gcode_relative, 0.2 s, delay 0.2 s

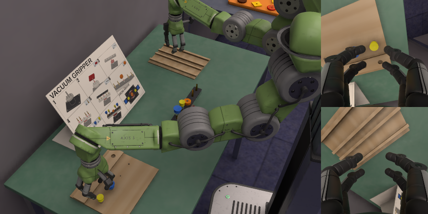R 527 -409 130, 0 0 -100, -61 79 0, 43, tips 18 -30 146, 18 29 146, -18 30 146, -18 -29 146. L 597 372 91, 0 0 -100, 54 84 0, 34, tips 19 25 146, 18 -25 146, -18 -25 147, -18 25 147. Base. Camera 227 949 1130, 18 -68 -71, -97 -26 0

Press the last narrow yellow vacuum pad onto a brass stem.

T1 G91 G1 X0.0 Y0.0 Z0.0 A0.0 B0.0 C0.0 S42.7
T2 G91 G1 X6.1 Y-5.8 Z-15.8 A0.0 B0.0 C0.0 S33.9
T2 M100 (middle) 0.0 -1.5 0.3
